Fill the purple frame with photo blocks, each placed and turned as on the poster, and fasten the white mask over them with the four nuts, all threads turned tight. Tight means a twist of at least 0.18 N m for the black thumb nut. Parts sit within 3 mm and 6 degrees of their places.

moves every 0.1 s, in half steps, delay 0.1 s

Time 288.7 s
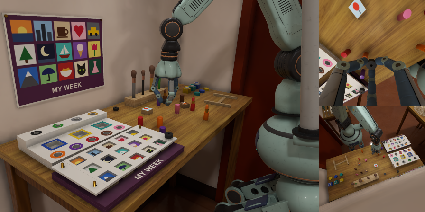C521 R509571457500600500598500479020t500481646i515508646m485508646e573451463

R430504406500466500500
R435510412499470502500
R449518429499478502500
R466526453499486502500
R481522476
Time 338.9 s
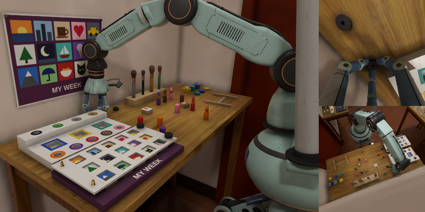C521 R442592472499600500493500400021t500483648i517510647m483510648e518492451

Rt500507495i490494494m510494494
Ri491495495m509494495
R500494500t500507497
R500482500i492496497
R498460499500498500500
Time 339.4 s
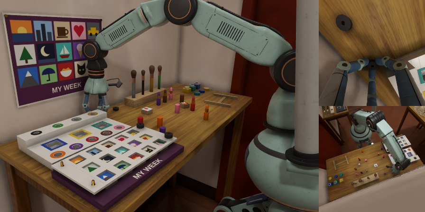C521 R442591472500600500493500400020t500483646i516509646m484509646e518492450

R500434497
R505420478500488500500
R513420443500470500500
R519440412501456498500
R523472391501448498500
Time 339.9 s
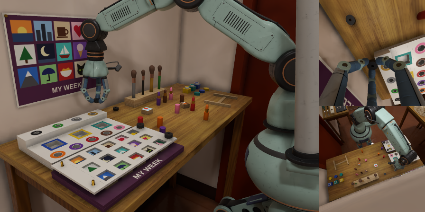C521 R444573464499600500509501400020t500483646i516509646m484509646e523481447

R525494383500444500500
R527500380498442499500
R527500380498440499500
R527500380498436499500
R527500380500436500500
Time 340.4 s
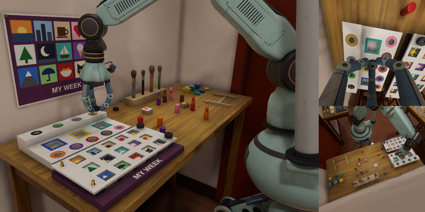C521 R452571431499600500560501420020t500483646i516509646m484509646e529469433

R526500378500434500500
R526500378498434499500
R527500380498434499500
R527500380500436500500
R527500380500438500500
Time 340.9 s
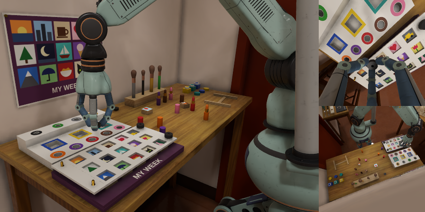C521 R460571398499600500596501472020t500483646i516509646m484509646e533465420

R527502380498440499500
R527500380498444499500i491497496m509494495
R526502381500448500500
R524506390500454500500
R519516412498464499500
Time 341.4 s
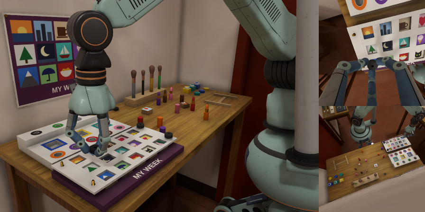C521 R468571365500600501597500526020t500483646i516510646m484509646e534466405

R510526444497478500500
R506526471497490500500
hold
hold
hold
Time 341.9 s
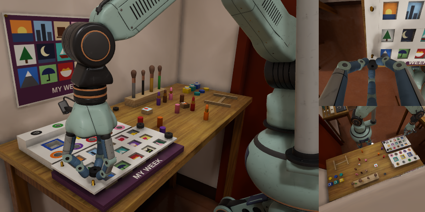C521 R471576354500600499592500540020t500483646i516510646m484509646e532470398

hold
hold
R496502502
R495504503
R493504505
R495504503i492495496
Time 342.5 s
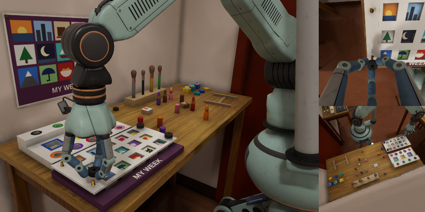C521 R470577355500600499592500540020t500483646i516510646m484509646e532470398

R496508502
R496510502
R497510500
R500512500
R500512500
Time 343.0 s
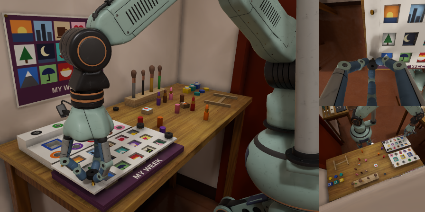C521 R469579355500600499592500540020t500483646i516509646m484509646e531471398

R500512500
R500510500
R500510500
R500508500
hold
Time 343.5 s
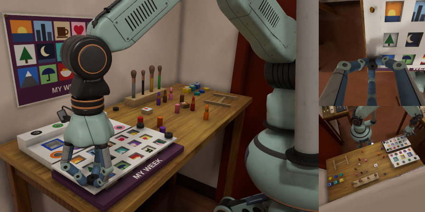C521 R469582355500600499592500540020t500484646i516509646m484509646e530473397

hold
R500502500500550500500t500508497i491496496m511494495
R500502500500600500500t500508496i490495495m512493494
R500502500500618500500t500509496i489495495
R500502500498620499500
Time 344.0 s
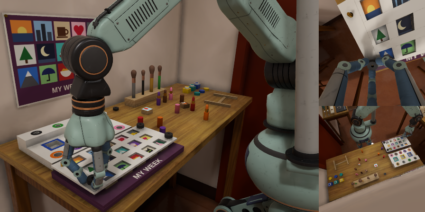C521 R469582355499600500600501493019t500484646i516509646m484510646e530473397

R500502500498620499500m511492494
R498502499500618500500i488496495
R498502499500618500500
R498502499498618499500
R498502499498620499500
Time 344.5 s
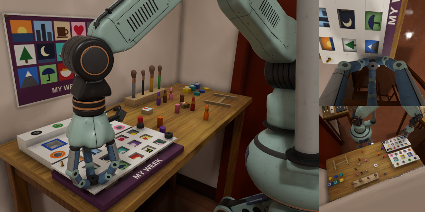C521 R469582356499600500537501407019t500484646i517509646m485510646e530473397

R497502497498620499500
R497502497500616500500i487497495m510491495
R497502497500618500500
R497502497499618502500
R496502499497618500500
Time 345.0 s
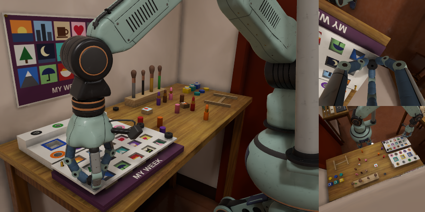C521 R470582356500600501432501426019t500483646i517508646m485509646e530473396

R496502499497620500500
R496502499500618500500
R496502499500618500500
R496502502497618500500
R496502502497618500500i489499495m511494494
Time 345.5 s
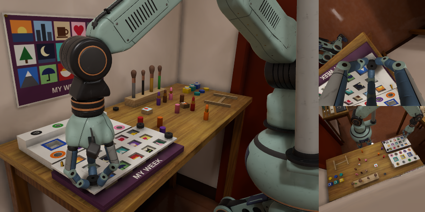C521 R470582355501600501404500529019t500482646i515508646m483508646e530473396

R496502502500618500500
R496502502500618500500
R497502503500618500500
R497502503498618499500i491497496
R499502502498618499500
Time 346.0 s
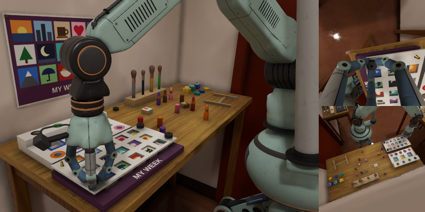C521 R469582355501600500485500599019t500483646i514509645m483508646e530473397

R499500502500618500500
R499500502500610500500
R499502502500568500500
R499500502500524500500
R500500500
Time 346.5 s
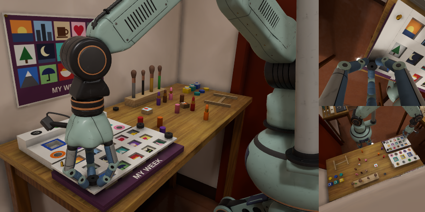C521 R469582355500600499565500576019t500483646i515509646m483508646e530473397

hold
Rt500507497i493497497m509495496
Rt500502499i498499499m503498499
R500500500500490500500t500499500i501500500m499500500
R499500502502448501500t500497500i503502500m497502500
R499500502502406501500t500496500i504502500m496502500
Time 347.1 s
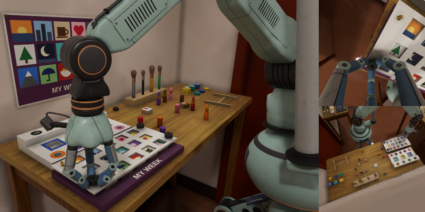C521 R469582355500600499559500581022t500482646i516510646m481508646e530473397

R500500500500388500500i503502500
R500500500500384500500t500498500m499502500
R500500500502382501500t500497500i501500500m501501500
R500500500502382501500i501500500m501501500
R500500500500382500500i502500501
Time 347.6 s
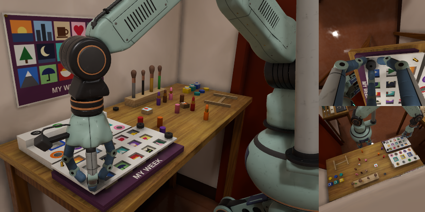C521 R469582355500600500467500595029t500478646i519512646m479511646e530473397

R500500500500384500500
R500500500502382501500
R500500500502382501500
R500500500500382500500m500501500
R500500500500382500500
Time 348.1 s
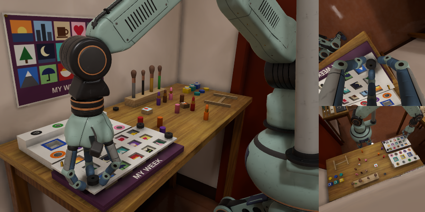C521 R469582355500600500400500501031t500476646i521512647m479512646e530473397

R500500500502382501500
R500500500502382501500
R500500500502382501500
R500500500502384501500
R500500500502382501500
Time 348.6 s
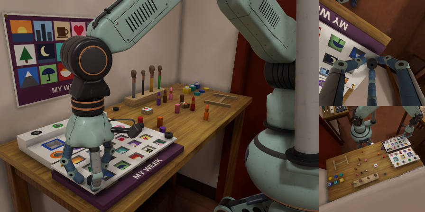C521 R469582355499600500456500410032t500476646i521512647m479512646e530473397

R500500500502384501500
R500500500503382500500
R500500500503382500500
R500500500500384500500
R500500500500382500500
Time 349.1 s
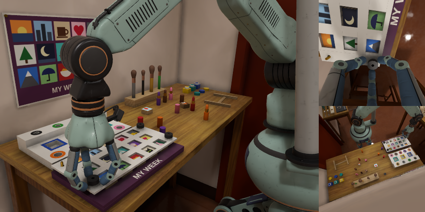C521 R469582355499600500561501421032t500476646i521512647m479512646e530473397

R500500500502382501500
R500500500502382501500
R500500500500382500500
R500500500500392500500
R500500500500432500500
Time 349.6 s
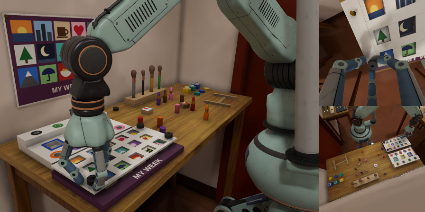C521 R469582355500600499598500520032t500476646i521512647m479512646e530473397

hold
hold
hold
R503500500t500505500i495497500m504498500
hold
R503500500m504497500
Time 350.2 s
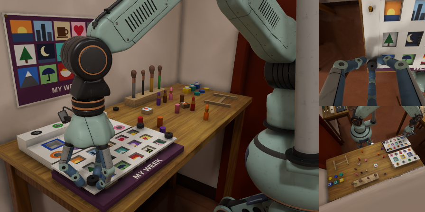C521 R470582355500600499592500539028t500478646i519511647m481512646e530473397

R502500501500508500500t500505500i495497500m504497500
R500500500500548500500t500500501i499500500m504497500
R500500500500594500500t500502499i497499498m502499499
R500500500500614500500t500505497i492496496m506496496
R500500500500618500500t500510495i487493493m510493494
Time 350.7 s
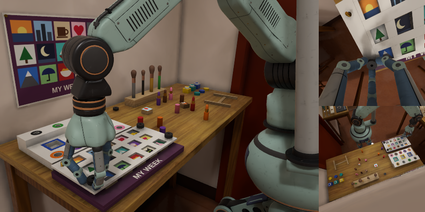C521 R470582355500600500600500492022t500481647i517509647m484510647e530473397

R500500500498618499500i487493493m511492493
R500500500498618499500m511493494
R500498500500618500500
R500498500500620500500m510494495
R500500500498618499500
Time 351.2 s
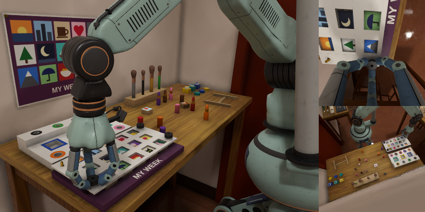C521 R470582355499600501536501407020t500482646i516508646m484509646e530473397

R500498500498618499500
R500498500498620499500
R500500500500620500500
R500500500500618500500
R500498500497616500500
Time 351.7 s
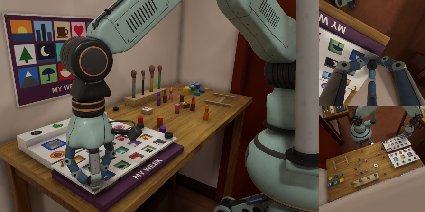C521 R470582355500600501431501427020t500482646i516508646m484509646e530473396

R500498500497618500500
R500500500500618500500
R500500500500618500500
R500498500498618499500
R500498500498618499500
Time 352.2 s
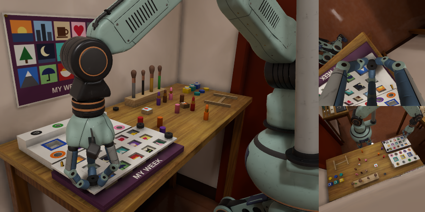C521 R470582355500600501405500530020t500482646i516508646m484509646e530473396

R500500500500618500500
R500500500500618500500
R500498500499616502500
R500500500499618502500
R500500500498618499500
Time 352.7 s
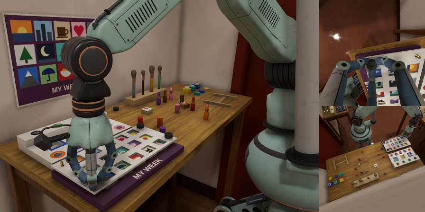C521 R470582355500600500485500599020t500482646i516508646m484509646e530473397

R500498500498618499500
R500500500500608500500
R500500500500570500500
hold
R500498500500504500500
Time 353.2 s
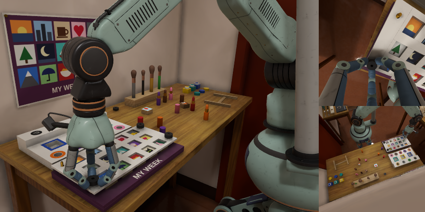C521 R470583355500600499566500575020t500482646i516508646m484509646e530473397

hold
Rt500507497i491495496m508495496
R500498500500498500500t500502499i497498499m503498499
R500498500500490500500t500499500i501501500m499501500
R500498500500448500500t500497500i503502500m497502500
R500498500500406500500t500496500i503502500m496502500
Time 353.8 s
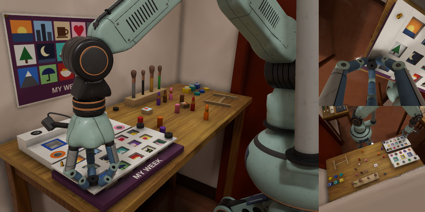C521 R470582355500600499560500580023t500481646i517510647m483510646e530473397

R500500500502386501500
R500500500502384501500m499501500
R500500500500382500500t500499500i502501500m499500500
R500500500500382500500t500499500m499500500
R499500502502382501500
